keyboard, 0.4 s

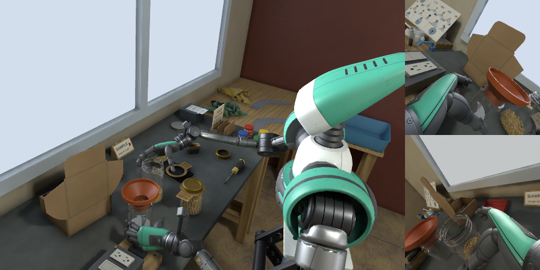R -106 732 1022, -19 50 -85, -98 0 22, 96, tips 15 -26 115, 21 118 116, 4 118 118, -13 117 116, -28 113 96. L -104 774 770, -27 37 89, 96 -1 29, 96, tips 15 12 123, 21 -106 124, 4 -106 125, -13 -107 122, -28 -104 102. Base. Camera 862, 5 49 87, 99 -11 0

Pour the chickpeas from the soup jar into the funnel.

R> a6 f14 s23 thumb 0 9 5 index 0 -3 2 middle 0 -2 1
